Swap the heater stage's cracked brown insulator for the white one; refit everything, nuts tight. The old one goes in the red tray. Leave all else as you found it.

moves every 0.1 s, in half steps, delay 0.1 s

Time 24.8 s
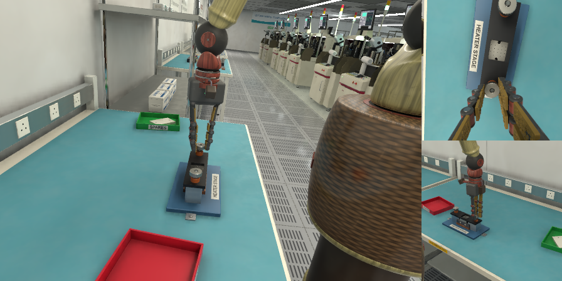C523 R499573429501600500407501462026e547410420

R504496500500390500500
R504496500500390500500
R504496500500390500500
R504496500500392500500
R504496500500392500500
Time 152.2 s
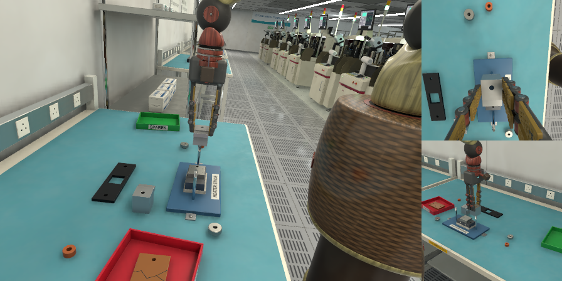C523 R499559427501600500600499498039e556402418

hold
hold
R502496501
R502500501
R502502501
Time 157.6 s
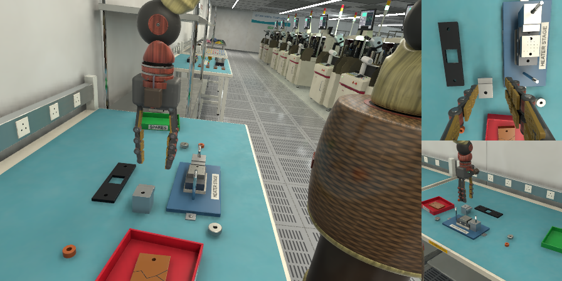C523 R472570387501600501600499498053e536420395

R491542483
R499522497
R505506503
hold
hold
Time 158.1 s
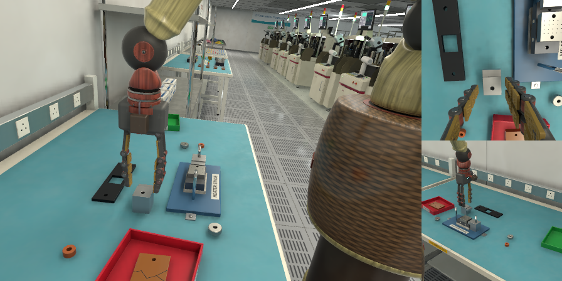C523 R470578383501600501600499498053e533425393

hold
R502506501
R505512503
R505518503
R503518502500502500482
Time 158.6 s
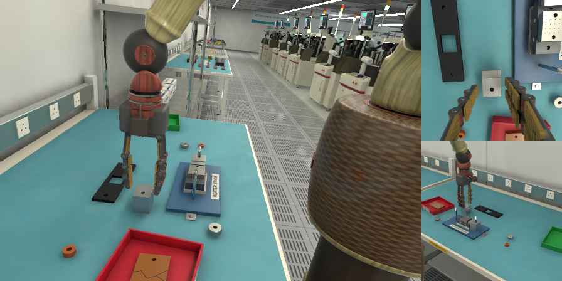C523 R470581384501600500600499498053e532427393

R504516500
R503510499
hold
R503498502
hold
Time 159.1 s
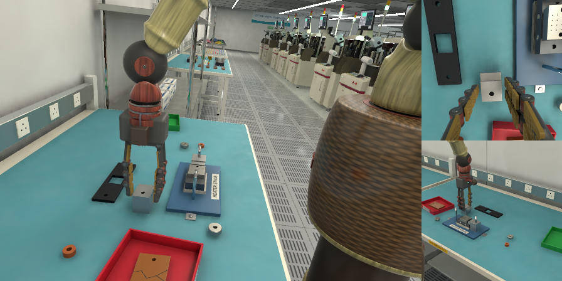C523 R470585383501600501600499497045e531430393

hold
R502496501499500502493
hold
hold
R502486501500500500504
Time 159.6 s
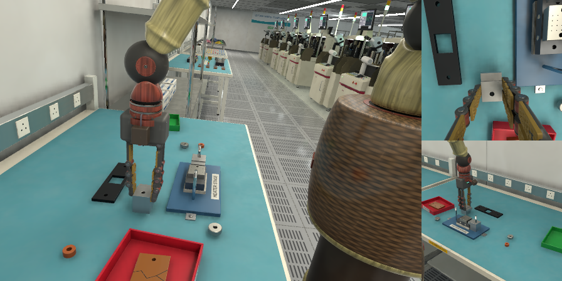C523 R470585384500600500600500497039e531430393

R503474502
R506450501
R508430502
R514412504
R524406510
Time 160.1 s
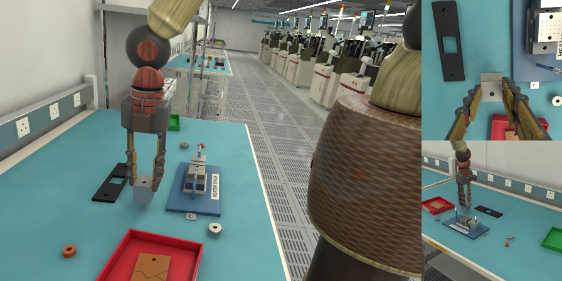C523 R471574384500600500600500497039e537419394

R542414515
R560428521
R575456527
R584480530
R582498529501498498500
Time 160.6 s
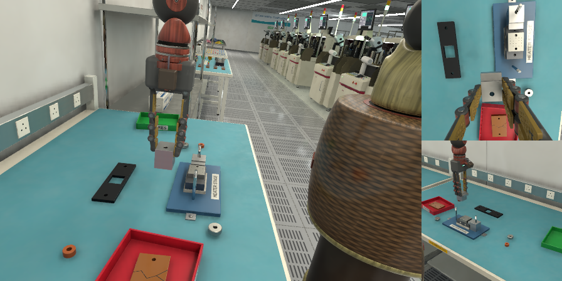C523 R485556389500600500600500497039e552403398

R568504523
R547510515
R524510510
R511504504
hold
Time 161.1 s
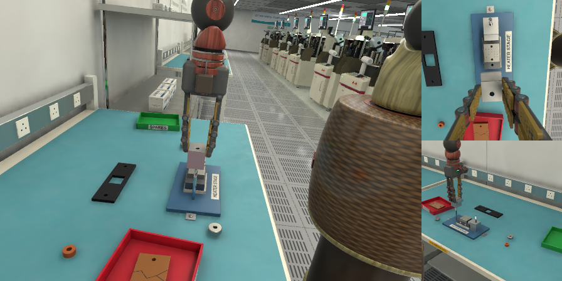C523 R498559393500600500600500498039e556402400

hold
hold
hold
R502496501
R502500501
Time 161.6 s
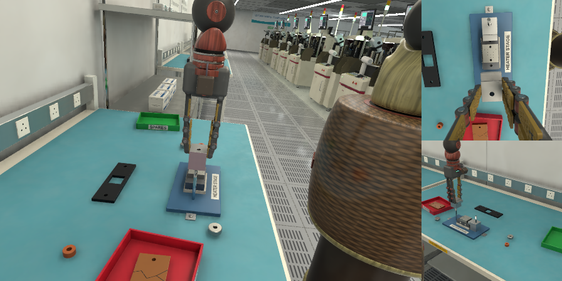C523 R499559393500600501600500498039e556402400

R502502501
R503504502
R503504502
R503504502
R502504501
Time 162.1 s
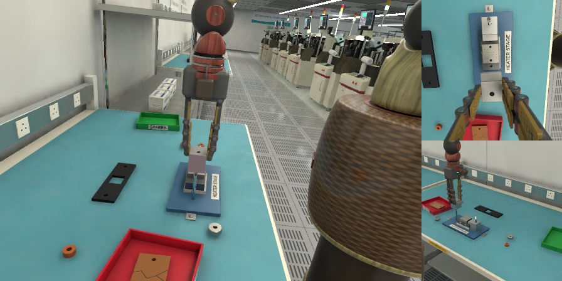C523 R499561394500600501600500498039e555403400

R502506501
R502506501
R503504502
R504502500
hold
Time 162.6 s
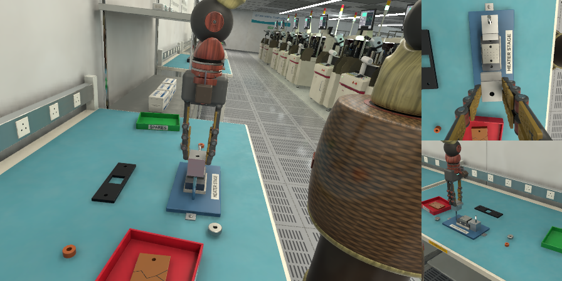C523 R498564394500600501600500498039e553405400

hold
hold
R502508501
R502522501
R503534502
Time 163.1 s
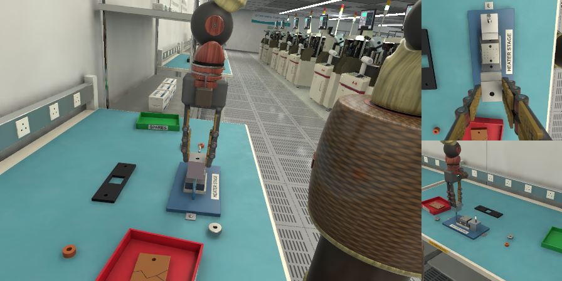C523 R498567393500600501600500498039e551406399

R503542502
R502544501
R502540501
R502530501
R504522500
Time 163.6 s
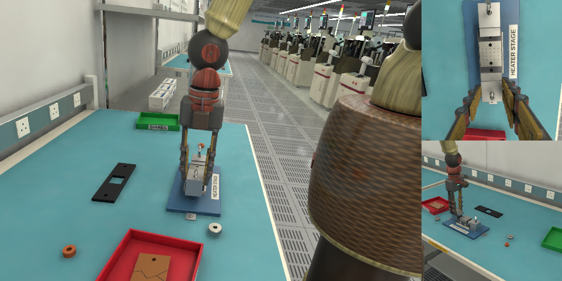C523 R498579393501600501600499498039e544415398

R504514500
R503510502
hold
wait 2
R502496501500500500511
hold
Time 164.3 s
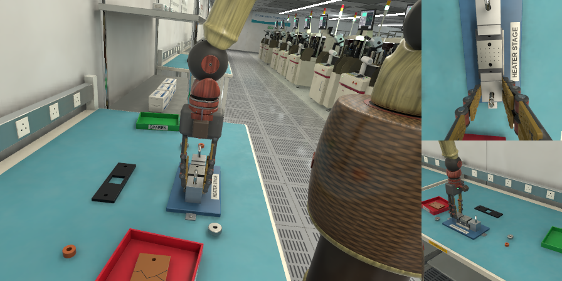C523 R499582394501600501600499498039e543417398

hold
hold
hold
hold
R504490500
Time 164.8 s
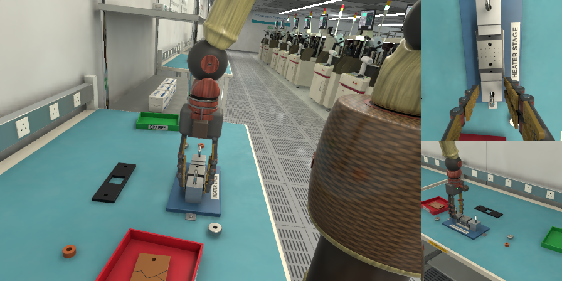C523 R498582394501600501600499498050e543417398

R504478500
R502458501
R502436501
R503432502
R499442502
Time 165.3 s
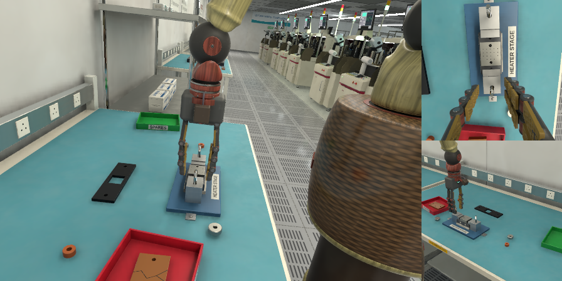C523 R498570394500600501600500498050e550409399

R483462506
R455476513
R430488522
R409492526
R403494527500500500516
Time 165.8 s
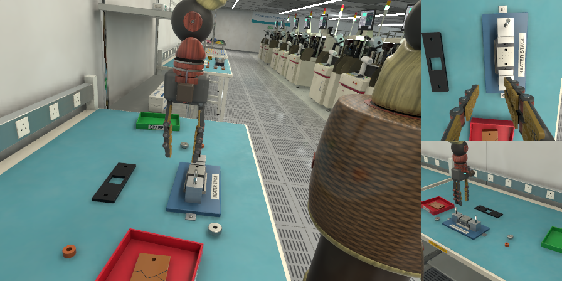C523 R484564397501600500600499498050e545410402

R401494528
R402502529
R402514529
R412534525
R422556522
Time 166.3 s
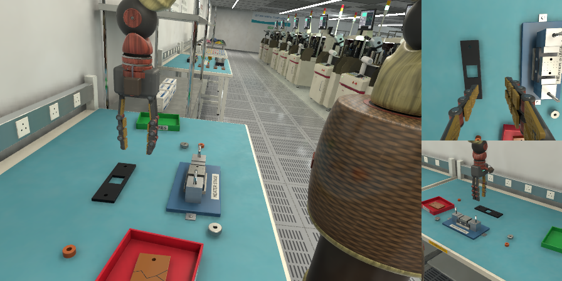C523 R456568405502600500600498498059e530424406

R442572517
R463578511
R485568505
R499546502
R503522499
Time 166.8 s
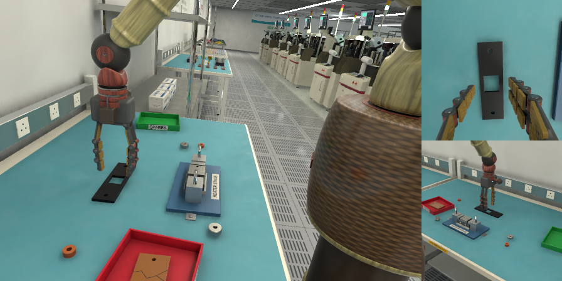C523 R446587408502600500600498498066e520442407

hold
hold
hold
R503504502
R503510502
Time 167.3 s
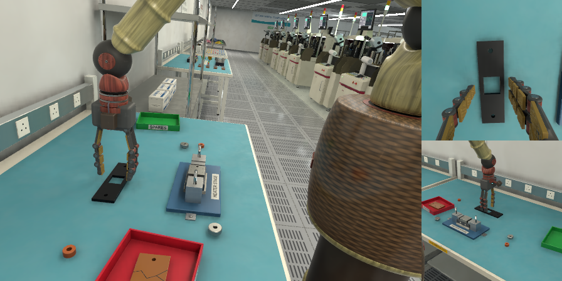C523 R446589407501600500600499498066e520443407

R504514500
R504514500499500502483
R504514500
R503508502
R502502501
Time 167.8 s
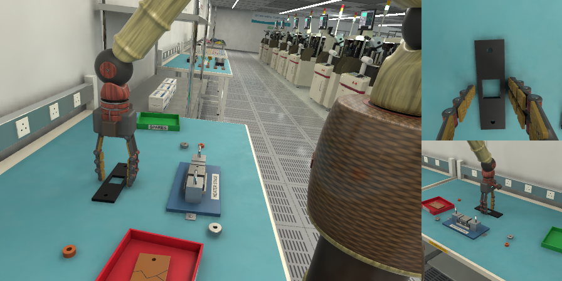C523 R447593407500600500600500498063e519446407

hold
hold
R502498501500500500494
hold
R504498500500500500494
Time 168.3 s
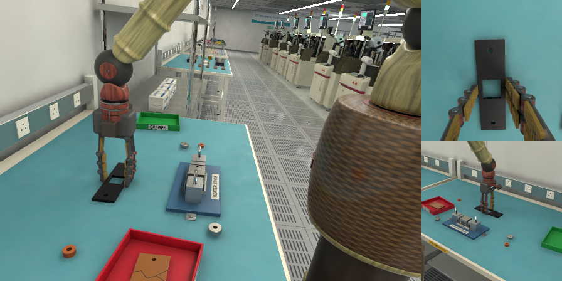C523 R446593407500600500600500498052e519447407

R504498500
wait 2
R504486500
R504468500
R506436501
R515410502
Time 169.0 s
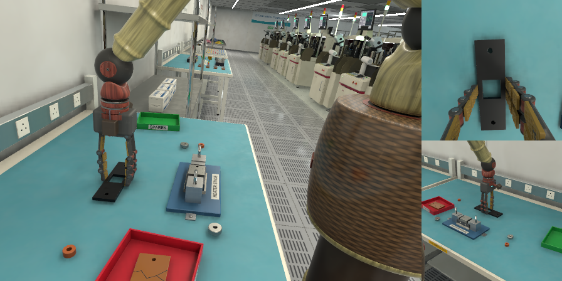C523 R447589407501600500600499498052e521441407

R530394504
R549396503
R570414503
R587434506
R600458507
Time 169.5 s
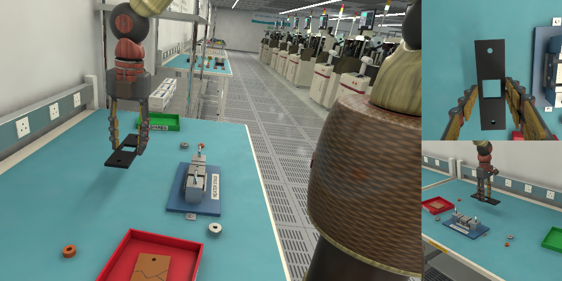C523 R459566408500600500600500498052e535418408

R607476507
R612492507
R610500506
R603508506
R589512506
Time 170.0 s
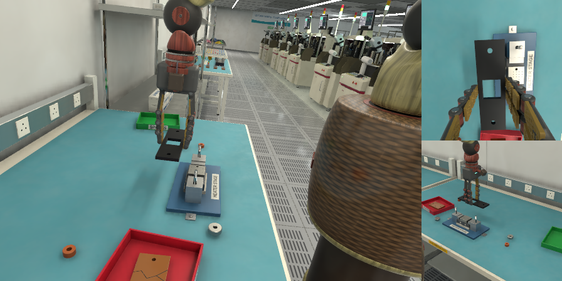C523 R488563409500600500600500498052e550406408

R560516505
R531516502
R512508500
hold
R503494502
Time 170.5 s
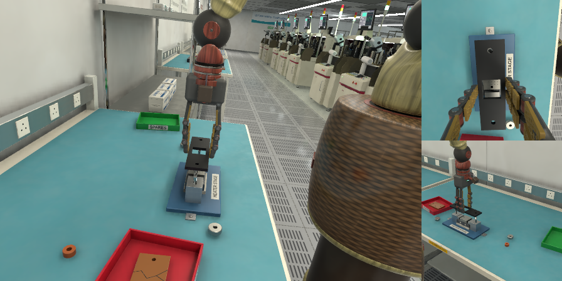C523 R499567410501600500600499498052e551407409

hold
hold
hold
R502496501
R502500501
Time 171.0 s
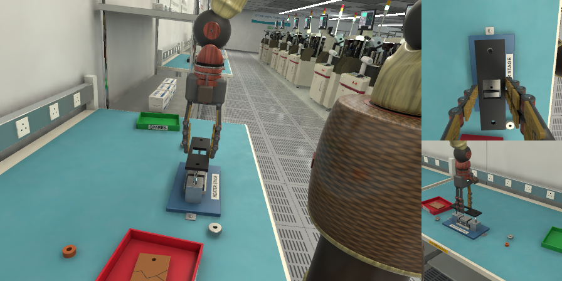C523 R499567410501600500600499498052e551407409

R503502499
R503504499
R502506501
R503506502
R503504502
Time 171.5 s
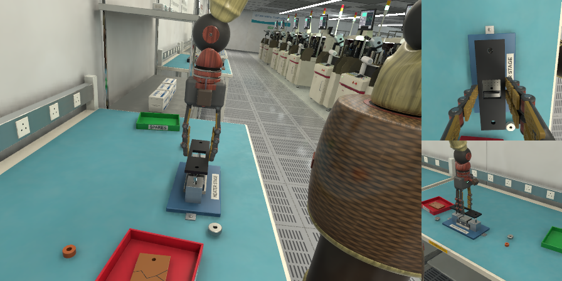C523 R499570410501600500600499498052e549409409

R502504501
R502506501
R502506501
R504506500
R504506500
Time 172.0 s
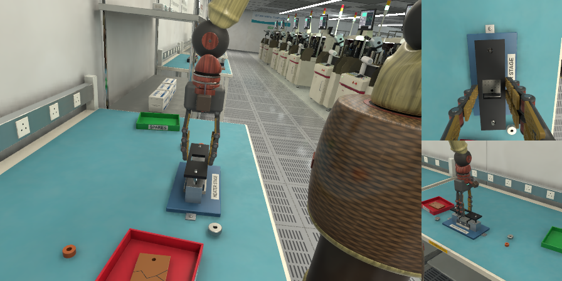C523 R499573410501600500600499498052e548411409

R504506500
R503504502
R503504502
R502506501
R502506501
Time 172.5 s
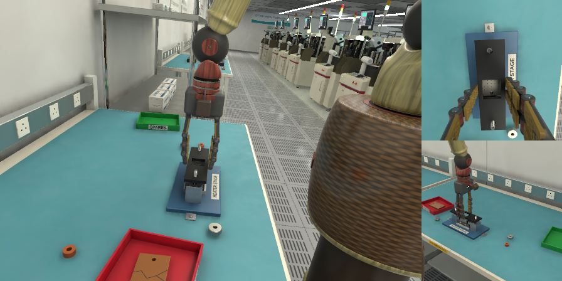C523 R499576410501600500600499498052e546413409

R502504501
R502504501
R504504500
R504502500
hold
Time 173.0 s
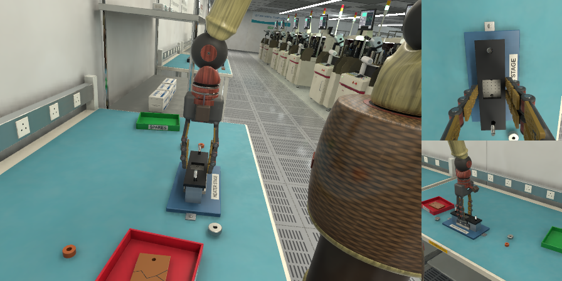C523 R499579410500600500600500498052e545414409

hold
R502494501
hold
hold
hold
R503496502500500500512
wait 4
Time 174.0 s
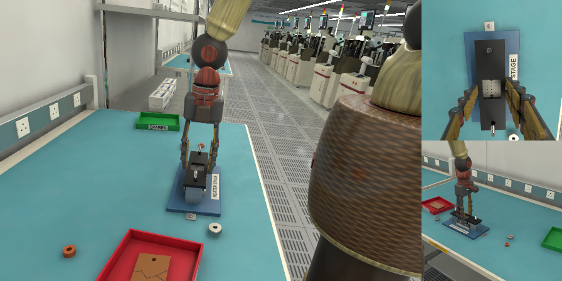C523 R499579410501600500600499498054e545414409

hold
R503498499
hold
R502492501
R503482502
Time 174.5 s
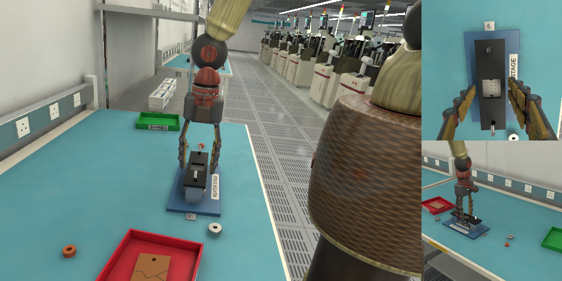C523 R499579410501600500600499498065e545414409

R503464499
R499444495500498500500
R486436480500494500500
R465448457500492500500
R446468434500490500470
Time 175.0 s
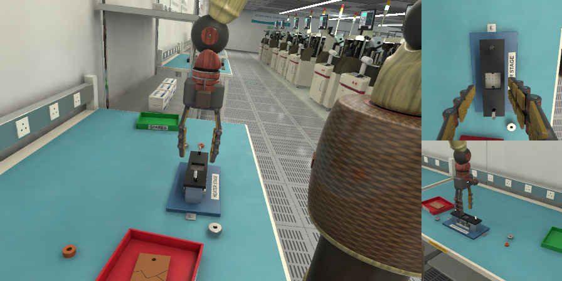C523 R497567407500600500600500501065e550407406

R435488421500488500500
R432496419500490500500
R433496420498490499500
R436494419497490501500
R438496420498490503500
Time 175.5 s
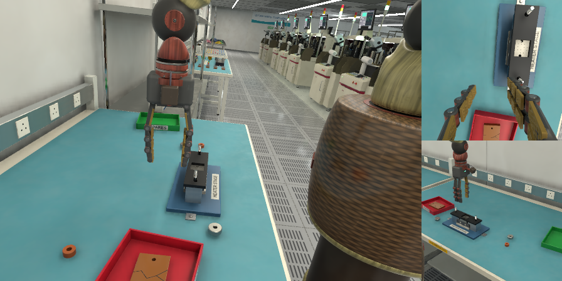C523 R478565385502600501599498511055e542414394

R436498419499490502500
R434502418499490502500
R433508420499488502500
R437518422497488501500
R437528424496488502500
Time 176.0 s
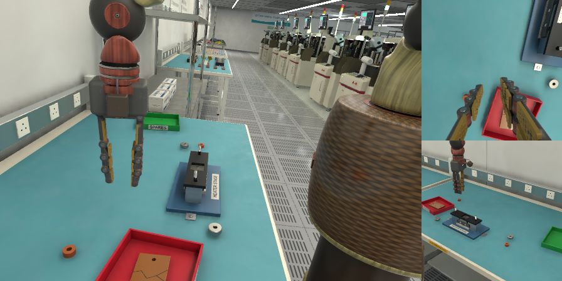C523 R459566362501600501598498521035e532427381

R443544430498488503500
R453556441499488502500
R469568459499488502500
R479566476498490503500
R493548492498494503500
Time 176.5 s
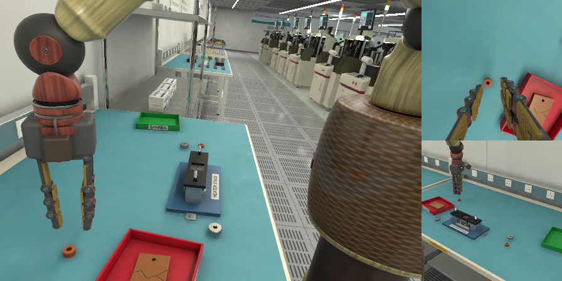C523 R446582346502600501595498532035e523448373

R501526498498496503500
R503508502
hold
hold
hold
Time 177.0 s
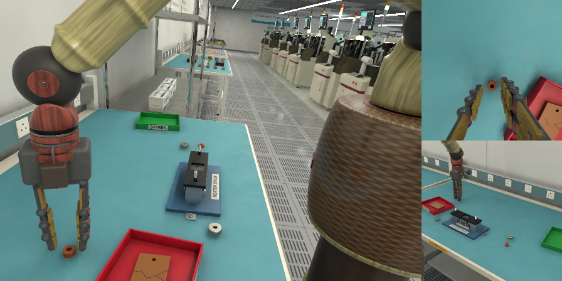C523 R445587345500600500594500535035e522451372

R503504502
R503510502
R503512502
R503512502500500500482
R503510502
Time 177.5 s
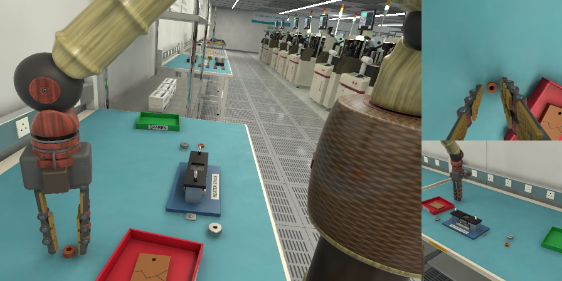C523 R445590345500600500594500535035e521453372

R504508500
hold
hold
hold
R503496502
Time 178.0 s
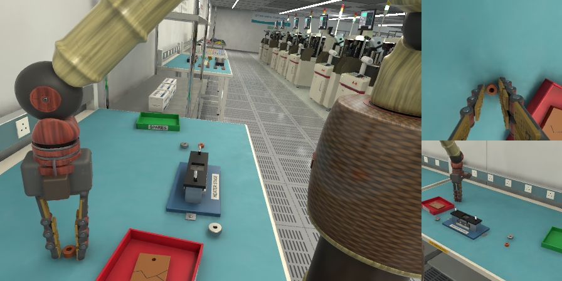C523 R445592345501600500594499535020e521454372

R503496502500500500495
hold
hold
R502486501
R503470502500498500500
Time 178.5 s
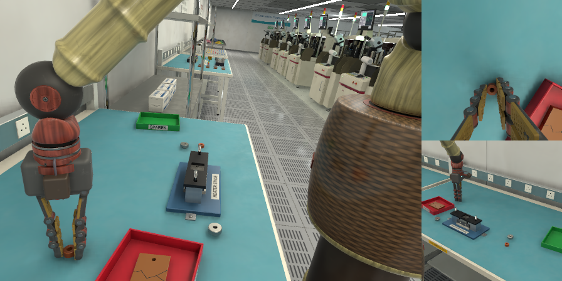C523 R445592345501600500594499535019e521454372

R507444504500494500500
R515426511500492500500
R523412520500490500500
R538410531500488500500
R551420543501486498500
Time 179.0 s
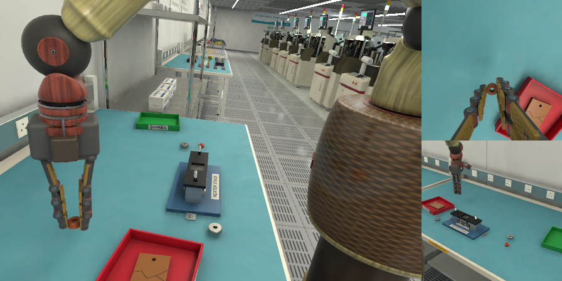C523 R450573349499600500591500542019e528436376

R561436554501486498500
R572456560501486498500
R574468564501486498500
R577482566501488498500
R579490567501490498500
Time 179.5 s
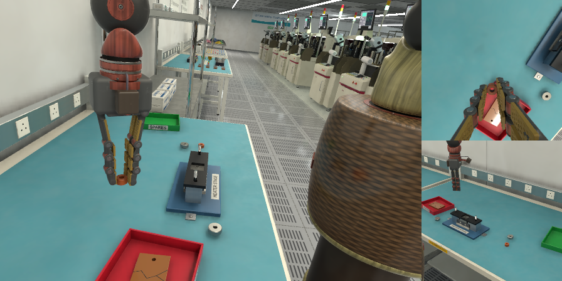C523 R468562365499600500585501553019e540417385

R581496568501490498500
R580498569501490498500
R580502569501490498500
R577504566501488498500
R572510560501488498500
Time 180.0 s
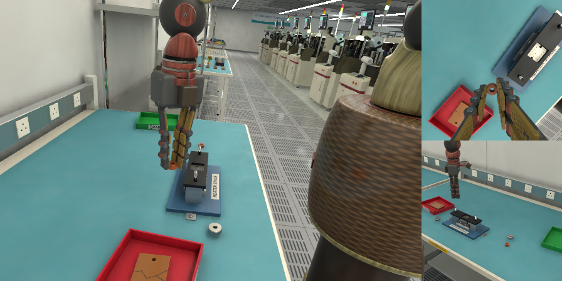C523 R489563384500600500579501562019e550407395

R560514551503490499500
R541518533503494499500
R520514517501496498500
R509508508
R503502502500500500500
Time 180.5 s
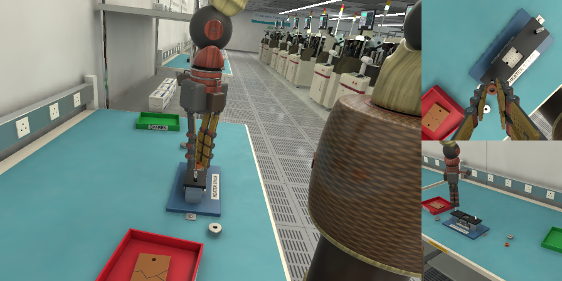C523 R498567391501600500575499566019e551407398

hold
hold
R503494502
hold
R502498501
